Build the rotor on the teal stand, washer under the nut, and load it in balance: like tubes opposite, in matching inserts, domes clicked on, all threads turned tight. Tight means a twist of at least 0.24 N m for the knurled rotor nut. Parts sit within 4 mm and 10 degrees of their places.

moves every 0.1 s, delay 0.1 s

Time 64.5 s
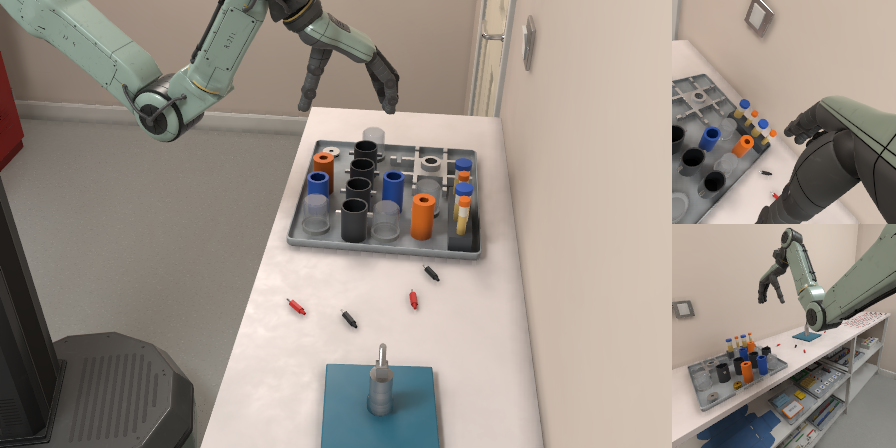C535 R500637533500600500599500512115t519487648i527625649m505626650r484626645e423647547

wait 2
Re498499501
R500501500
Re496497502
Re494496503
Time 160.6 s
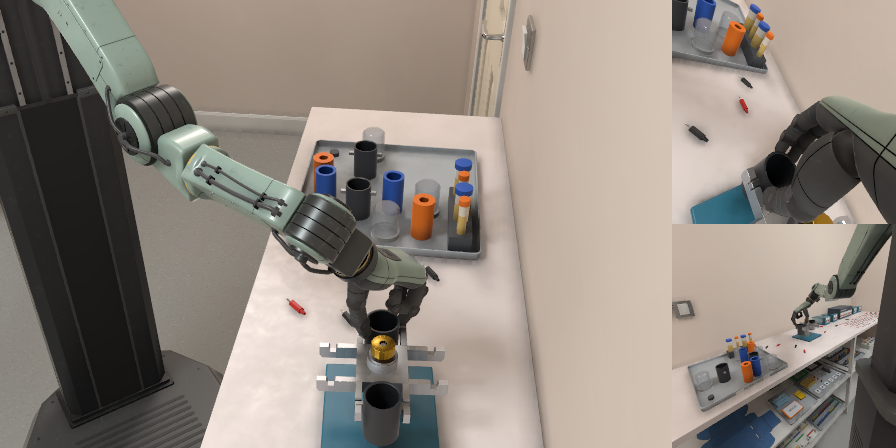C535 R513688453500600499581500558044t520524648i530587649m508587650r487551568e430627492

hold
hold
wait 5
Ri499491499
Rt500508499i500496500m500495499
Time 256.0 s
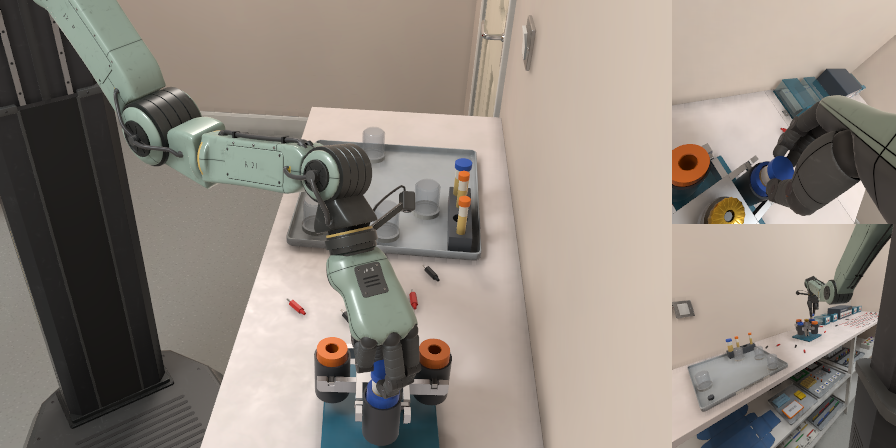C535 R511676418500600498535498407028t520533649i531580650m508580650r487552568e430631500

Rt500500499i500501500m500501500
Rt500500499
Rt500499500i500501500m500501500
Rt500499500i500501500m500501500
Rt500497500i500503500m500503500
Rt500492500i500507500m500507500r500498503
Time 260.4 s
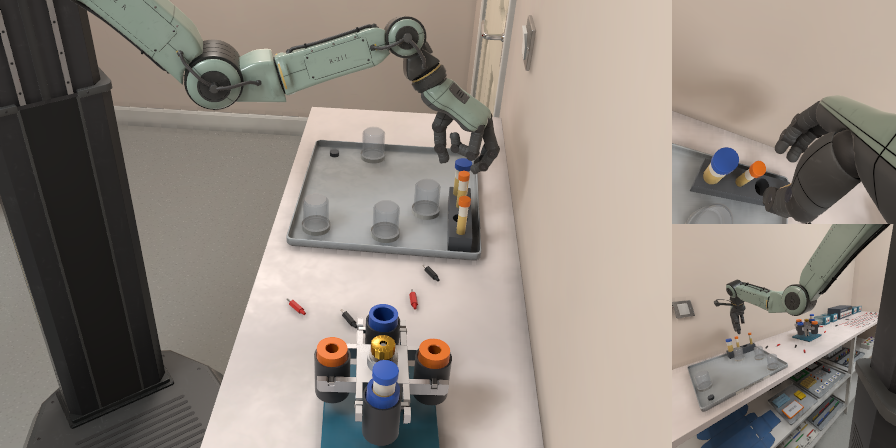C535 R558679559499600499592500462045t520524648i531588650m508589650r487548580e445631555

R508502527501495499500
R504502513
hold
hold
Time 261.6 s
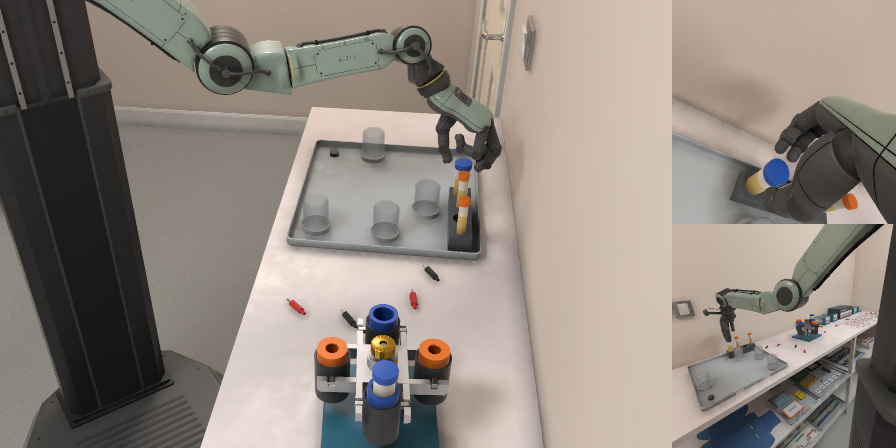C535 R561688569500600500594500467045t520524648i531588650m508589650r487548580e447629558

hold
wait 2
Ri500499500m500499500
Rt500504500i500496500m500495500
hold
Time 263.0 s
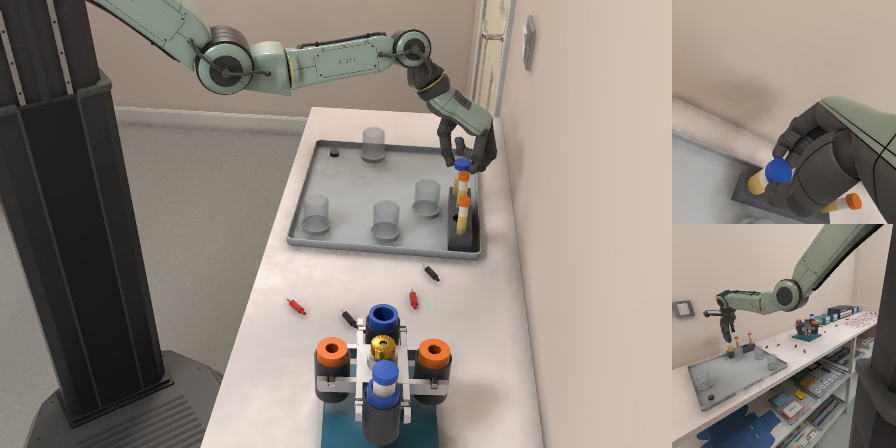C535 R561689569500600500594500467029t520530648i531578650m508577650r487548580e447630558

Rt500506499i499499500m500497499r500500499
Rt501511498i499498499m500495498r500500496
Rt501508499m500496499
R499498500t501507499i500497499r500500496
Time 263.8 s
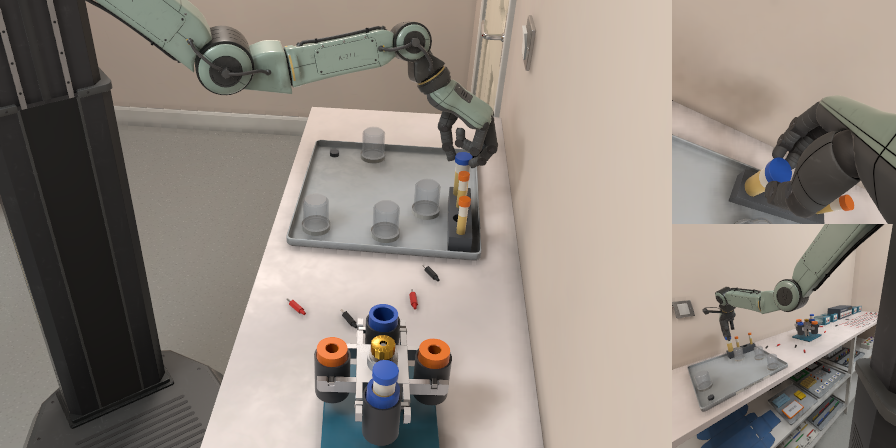C535 R561681569500600500594500467027t520531648i531578650m509576649r487548573e447630558

R499446496t500510498i499495499m499494498r500501497
R497446491500501501500t501512498m499493498r500501497
R492453479500504501500i499494499
R487462467500506500500r500501498
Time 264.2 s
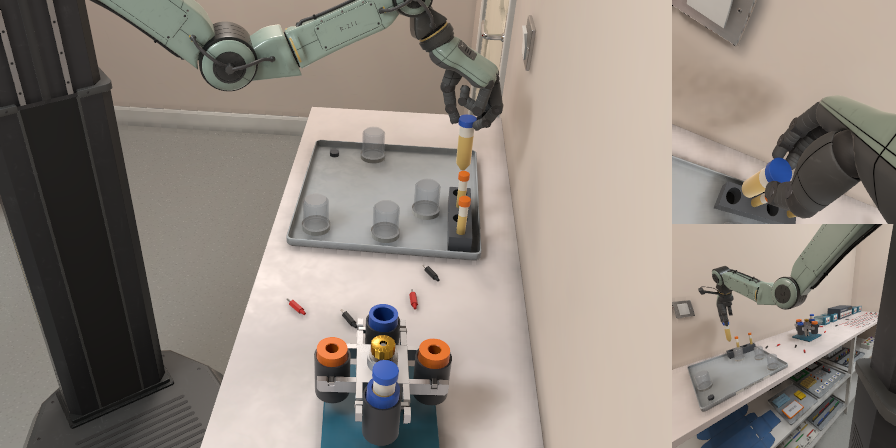C535 R560661567500600500594500466026t520531648i531577650m508576650r487550570e449627558

R483474457500507501500r500502499
R480484450500508501500
R479493448500509501500
R480497448500509501500
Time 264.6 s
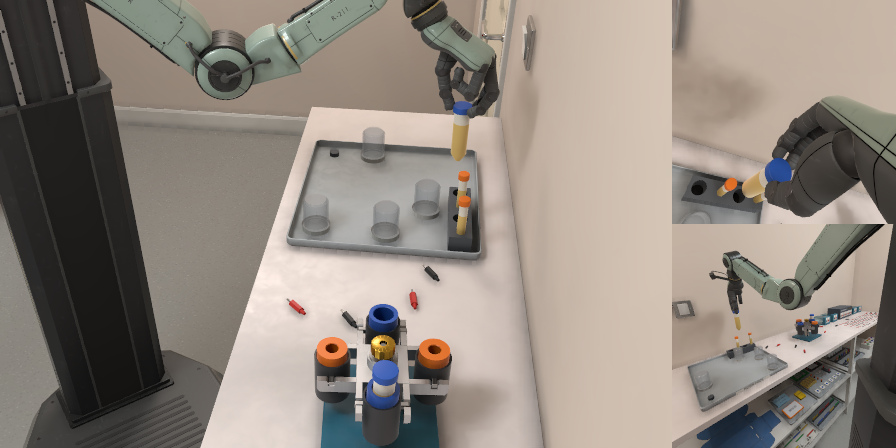C535 R552648547501600500589500455026t520531649i530577650m508576650r487552568e446631549

R480499448500509501500
R479499448499509501500
R479499448499509501500
R479498448500509500500
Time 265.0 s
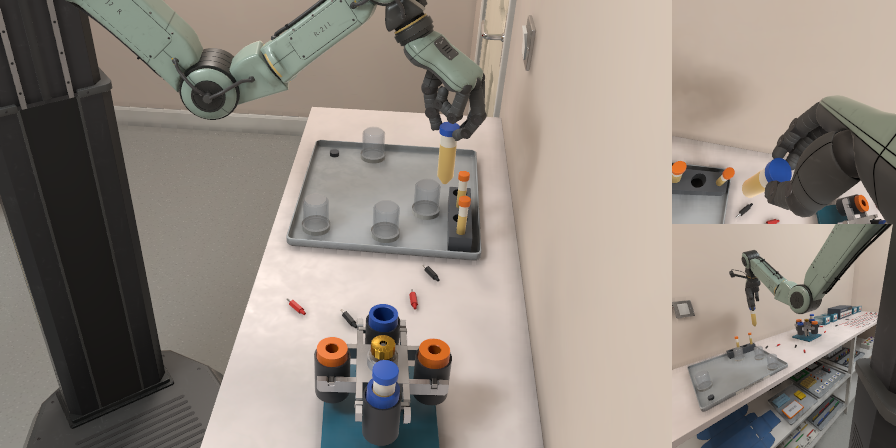C535 R543647525500600500583500444026t520531649i530577650m508576650r487552568e441635540

R479499448500509500500
R480499449499509501500
R480499449499509501500
R480498449500509500500
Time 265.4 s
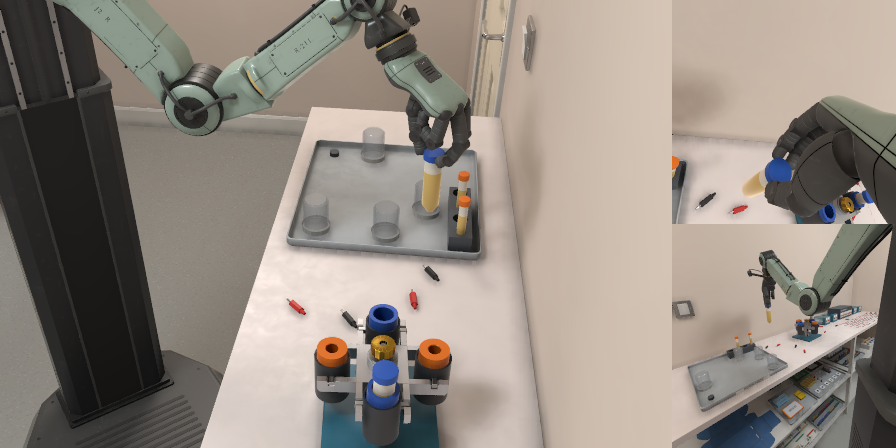C535 R533647502500600500574500433026t520531649i530577650m508576650r487552568e437638531

R480498449500509500500
R479498449499509501500
R479499449499509501500t500512497
R480498449500509500500
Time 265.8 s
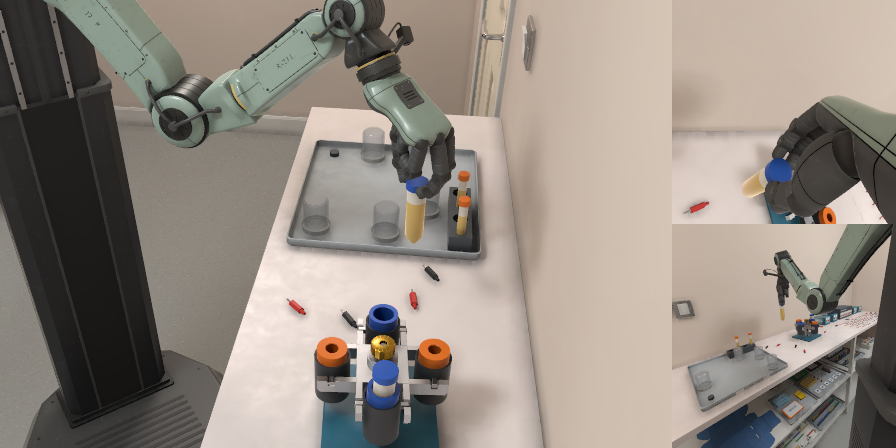C535 R525646482500600501565500424026t520531649i530577650m508576650r487552568e435638524

R480498450500508500500t500510498i500495499m500495499
R481498453499508500500t500509498i500496498r500500499
R485499462499507500500t500510498m500494498
R489499474499505500500t500512497i499495498
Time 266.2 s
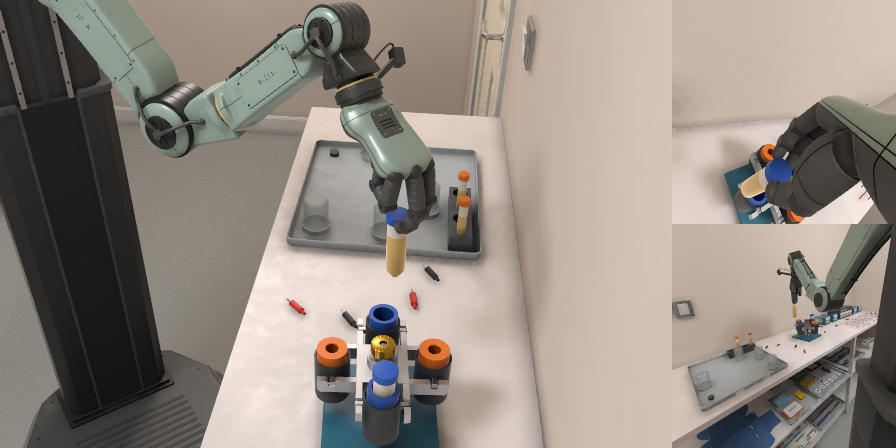C535 R516646460500600501555501417026t520531648i531577650m508576650r487552568e433637515

R495499487t500510498i499495499
R499499497t500508498i499496499m500495498
hold
hold
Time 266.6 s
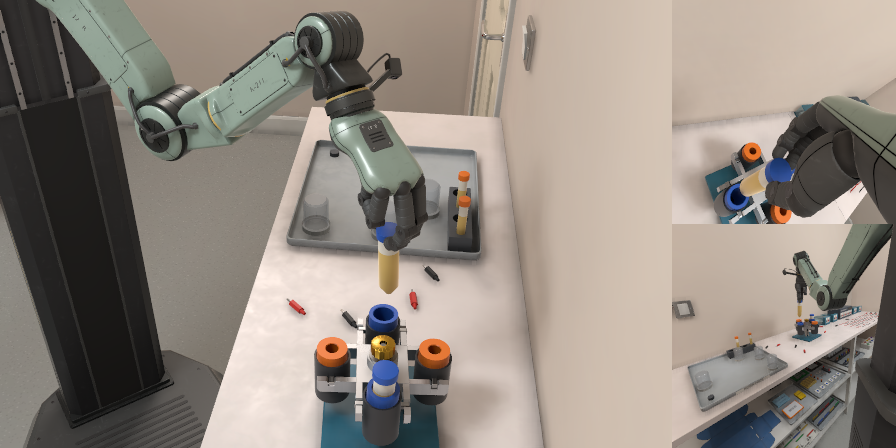C535 R513645453500600500551500414027t519531648i531577649m508576650r487552567e432636512

hold
hold
R500507500499500502500
R500515500499500503500
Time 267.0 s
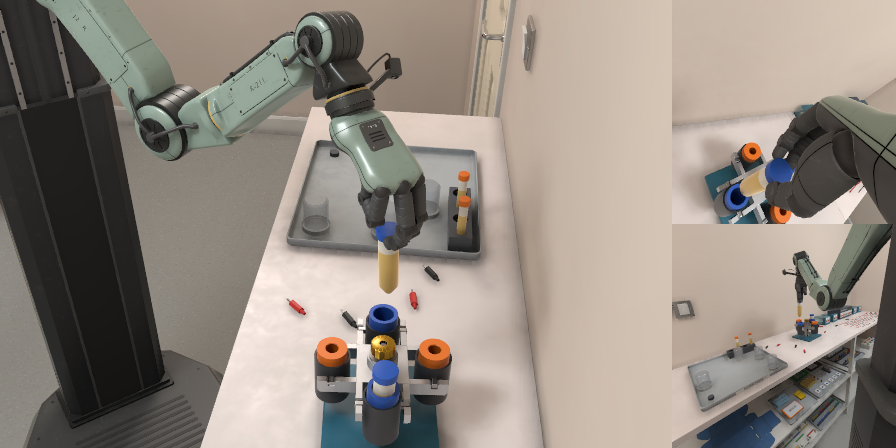C535 R513645453500600500551500414027t519531648i531577649m508576650r487552567e432636512

R500522500499500503500
R499525500
R499524500
R500523500
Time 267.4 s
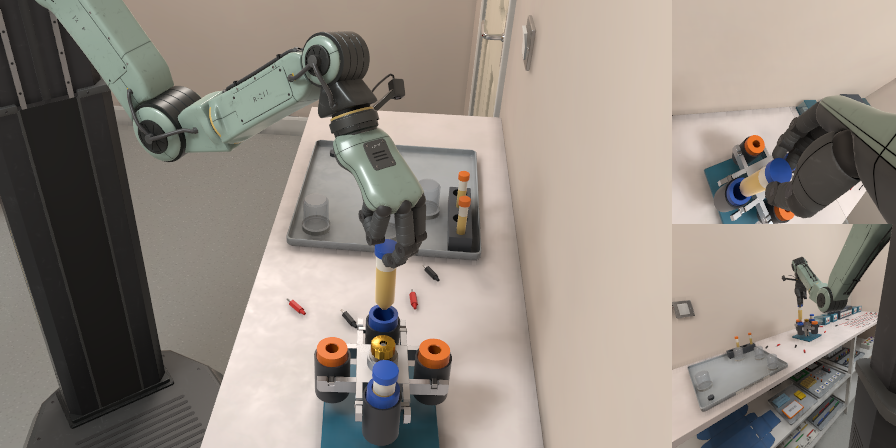C535 R513656453496600499551501414027t519531648i531577649m508576650r487552567e429639515

R500527500
R500532500
R500530500
R499526501t501510498
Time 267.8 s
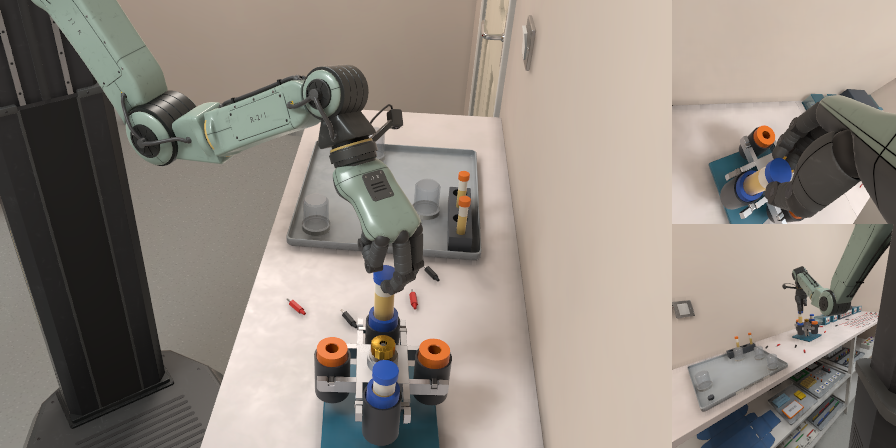C535 R513666453496600499552501414027t519531648i531577649m508576650r487552567e426641516

R499519500t502512497m500494497
R499514500
R500507500t501511498
Ri499495499
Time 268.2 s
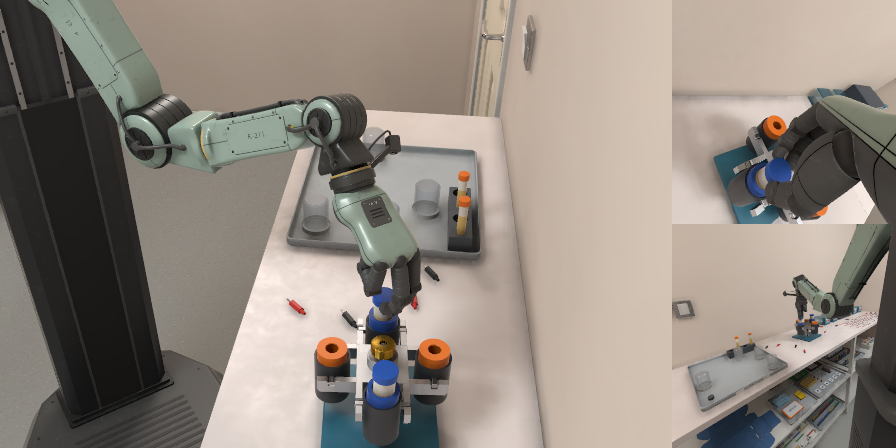C535 R513676453496600499551501414026t520531648i531577649m508576650r487552567e424643518

Rt500512498
hold
Rt500509498i499496499m500495498
Rt500503500i500499500m500498500
Rt500499500i500501500m500501500
hold
Rt500499500i500501500m500501500
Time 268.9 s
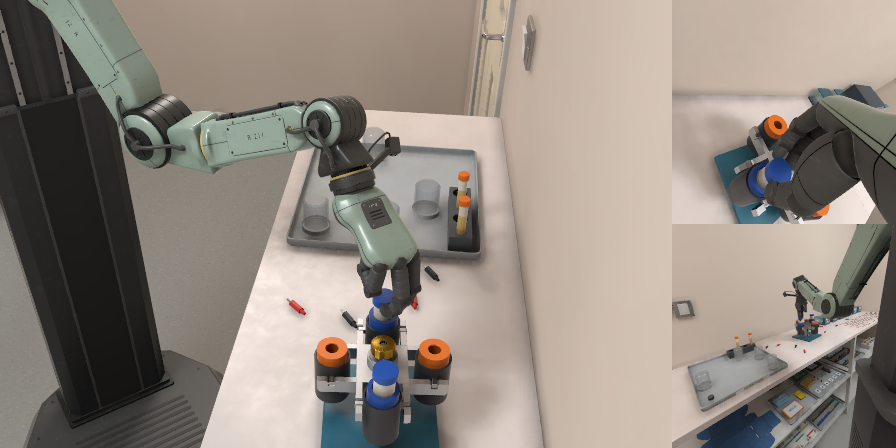C535 R513676453497600499551501414028t520530649i531578650m508576650r487552567e424643518

Ri500501500m500501500
Rt500497500i500503500m500503500
Rt500493500i500507500m500509500r500498504
Rt500494500i500507500m500509500r500497507
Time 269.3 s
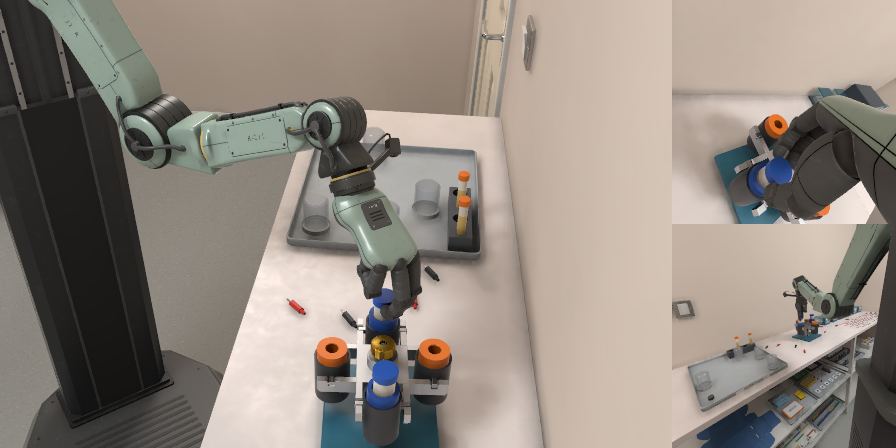C535 R513676453496600499551501414034t520527649i531581650m508579650r487552567e424643518

Rt500498500i500505500m500507500r500498509
Rr500499507
Ri500501500r500499505
hold
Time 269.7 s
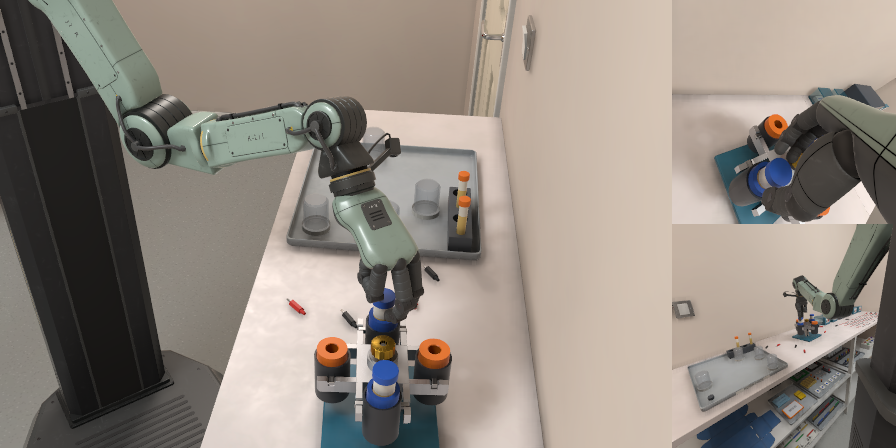C535 R513676453496600499551501414045t520524649i531587650m509588650r487548578e424643518

Rr500500502
hold
R500499500
R500498500
R501490503
R504482508500499500500
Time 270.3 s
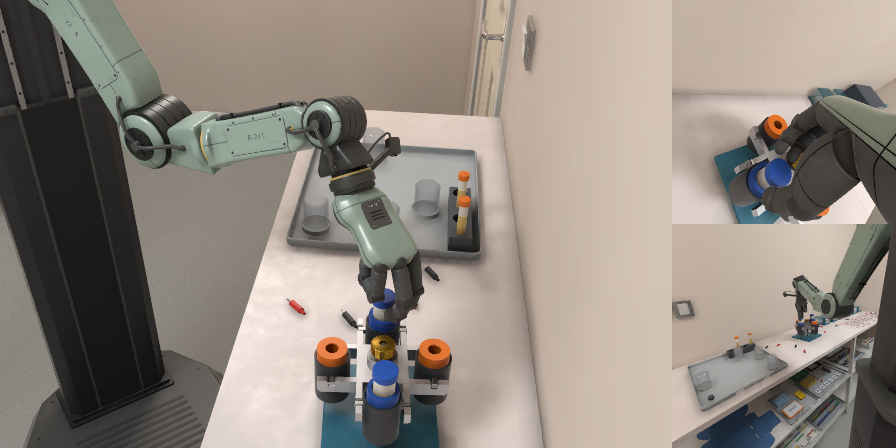C535 R513675453496600499551501414045t520524649i531587650m509588650r487548579e424643518

R510482519500496500500
R515488530500494500500
R519497539500493500500
R522503544501492500500
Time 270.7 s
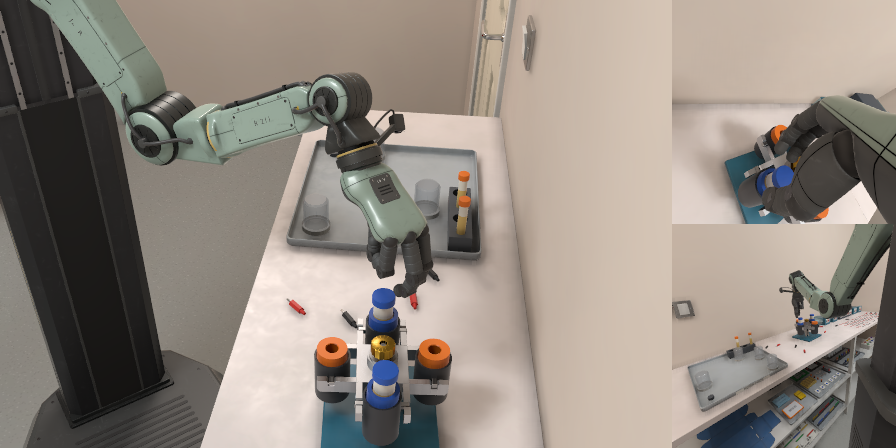C535 R517669461497600498556500417045t520524649i531587650m509588650r487548580e426642520

R523507545501492500500
R523507544501492499500
R523507544501492499500
R522506545501492499500
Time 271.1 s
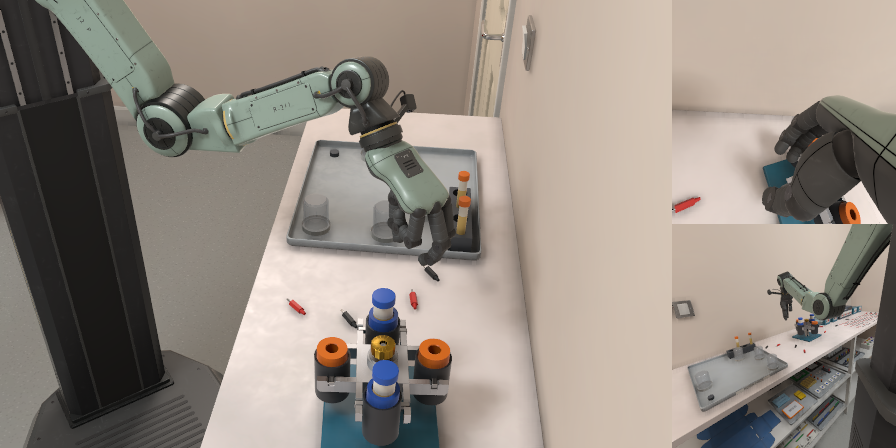C535 R529671483497600499567501425045t520524649i531587650m509588650r487548580e430642528

R523506545501492499500
R523506545501492499500
R523506545501492499500
R523506544501492499500
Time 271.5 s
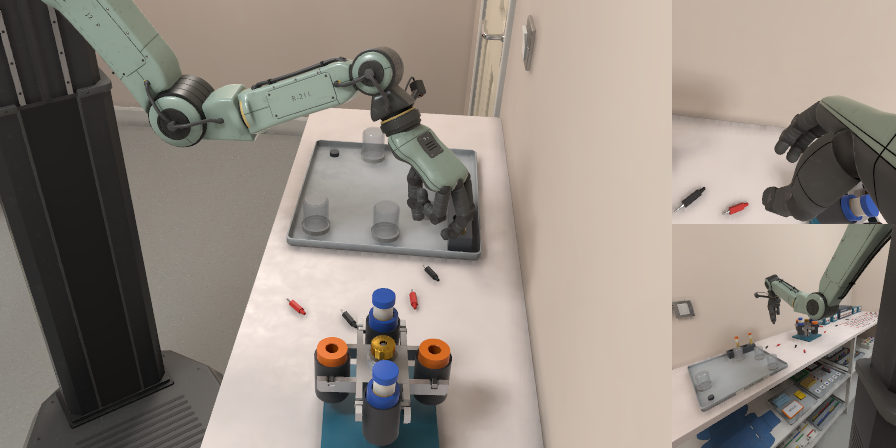C535 R538674500498600499574501433045t520524649i531587650m509588650r487548580e433641533

R523506544501492499500
R522506544500492499500
R522506543500492499500
R520506541501492499500
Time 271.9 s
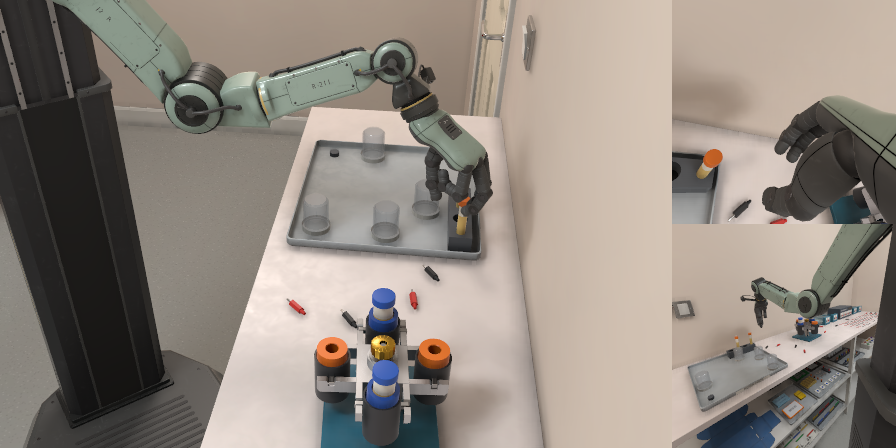C535 R550677522499600499583500444045t520524649i531587650m509588650r487548580e439637541

R516504532501494499500
R511503522501496499500
R506501511
hold
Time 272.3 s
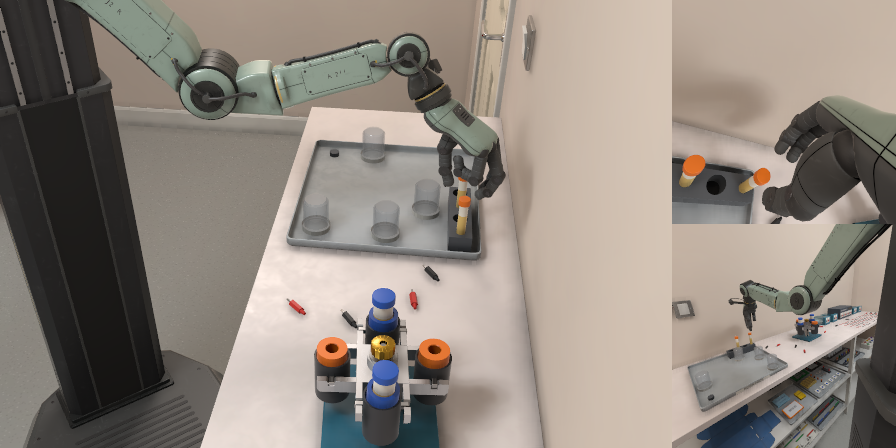C535 R556679534500600500587500450045t520524649i531587650m509588650r487548580e443634545

hold
hold
R499508500t499502500i500499500m500498500
R499517500500499500500t499506500i500496500m500495500
